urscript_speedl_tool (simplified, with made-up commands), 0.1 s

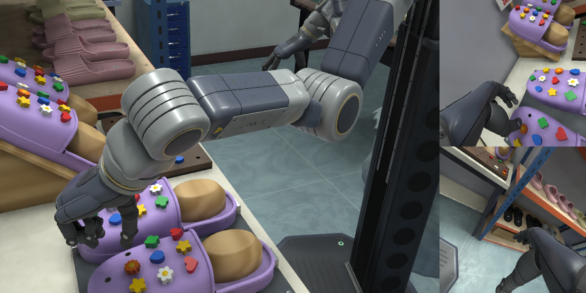R 200 511 1243, 0 100 0, -100 0 -9, 96, tips 15 -12 123, 21 106 124, 4 106 125, -13 107 122, -28 104 102. L -141 406 449, 7 99 8, 96 -5 -26, 28, tips 14 -24 124, 24 -67 125, 6 -68 125, -10 -40 66, -22 -40 59. Base. Camera 523, 0 51 86, 100 -1 0

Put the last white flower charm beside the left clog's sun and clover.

right: speedl(in_tool([-0.004, -0.005, 0.000, 0.00, 0.00, 0.00]), a=5)
right: rq_move(0)
right: set_thumb([0.000, 0.000, 0.000])
right: set_index([0.000, 0.000, 0.000])
right: set_middle([0.000, 0.000, 0.000])
right: set_ring([0.000, 0.000, 0.000])
right: set_little([0.000, 0.000, 0.000])
left: speedl(in_tool([0.230, -0.047, -0.001, 0.01, -0.05, -0.01]), a=5)
left: rq_move(217)
left: set_thumb([-0.005, 0.020, 0.005])
left: set_index([0.004, -0.010, 0.004])
left: set_middle([0.005, -0.015, 0.004])
left: set_ring([0.000, 0.000, 0.013])
left: set_little([-0.004, 0.005, 0.009])
set_base([0.000, 0.000, 0.00])
